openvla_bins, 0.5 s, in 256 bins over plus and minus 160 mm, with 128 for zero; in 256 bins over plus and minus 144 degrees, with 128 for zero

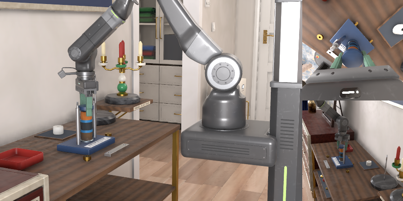R -242 41 1673, -1 98 17, -44 -16 89, 57. Base. Camera 476, 0 -98 -18

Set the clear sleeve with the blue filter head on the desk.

128 87 121 128 128 128 119 128 128 128
